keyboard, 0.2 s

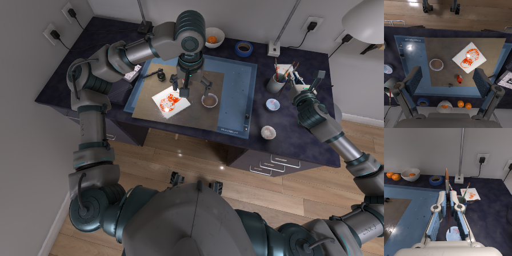R 415 547 458, 5 24 97, 100 0 -5, 7. L -5 477 336, 0 100 0, -98 0 21, 96. Base. Head 12 67. Camera 1541, 0 92 38, 100 0 0

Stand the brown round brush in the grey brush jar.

R> d11 r9 w4 i3 x7
